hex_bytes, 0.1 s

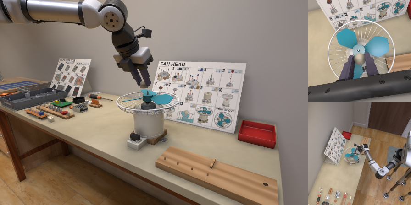R -39 115 568, 28 86 42, 84 0 -54, 26. Base. Camera 1140, -1 32 95, 100 3 0

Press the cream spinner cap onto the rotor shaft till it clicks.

7FC801808800800800FFF800800800
